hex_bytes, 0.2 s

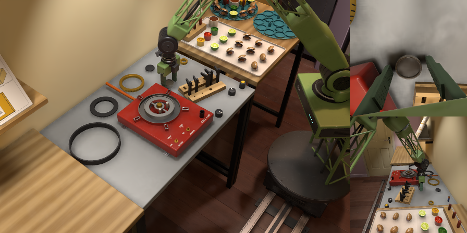R -23 1165 1321, 0 100 0, 62 0 78, 66. Base. Camera 1998, 0 72 69, 100 0 0

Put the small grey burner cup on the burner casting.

8017FB8008008008009F5800800800
